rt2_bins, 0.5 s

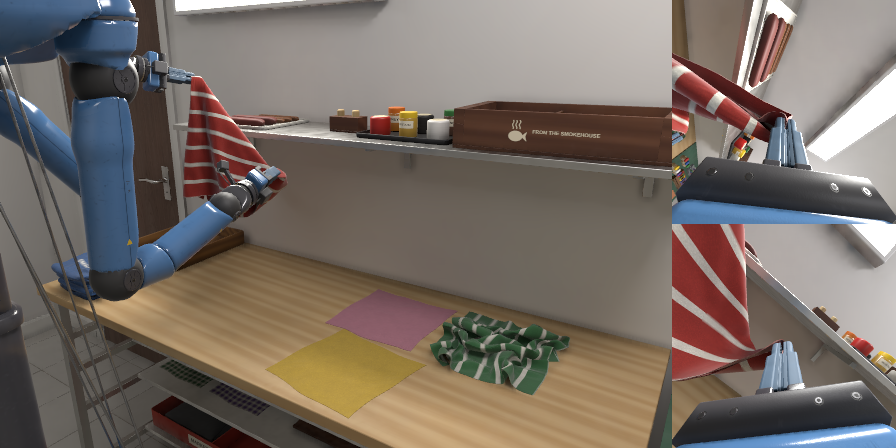R 578 -179 414, 98 11 17, -6 -63 77, 3. L 569 99 659, 92 -33 -21, 29 24 93, 3. Base. Camera -539 -1097 724, 80 52 -30, 54 -84 -2

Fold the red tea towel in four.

0 129 124 175 180 133 159 255 126 141 92 87 149 130 255 128 128 128
